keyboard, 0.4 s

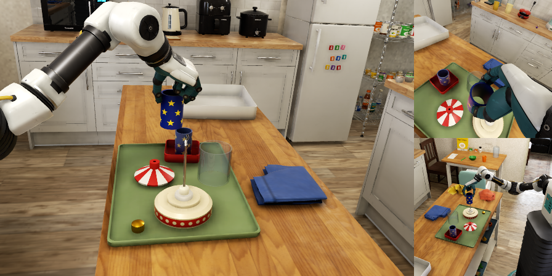R -64 261 797, -17 92 36, 91 0 40, 47, tips 15 15 124, 24 76 126, 6 77 125, -10 42 56, -22 41 51. Base. Camera 535, 2 41 91, 100 -6 0

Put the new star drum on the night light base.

> d33 s58 e1 x15
